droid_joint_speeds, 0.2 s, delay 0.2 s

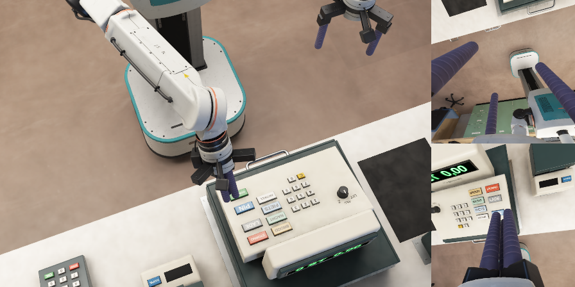R joints 135 4 30 54 128 70 150, 843 -109 246, 47 5 -88, 51 -83 23, 9. L joints 157 13 18 63 23 -121 52, 624 256 377, 0 0 -100, 0 -100 0, 116. Torso joints 676. Camera 1177 -246 1322, -39 13 -91, 35 94 -2

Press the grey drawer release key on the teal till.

[-0.26, -0.02, 0.06, 0.05, -0.08, -0.60, 0.08, 1.00, 0.01, 0.00, 0.00, 0.01, 0.00, 0.00, 0.00, 0.00, 0.000]
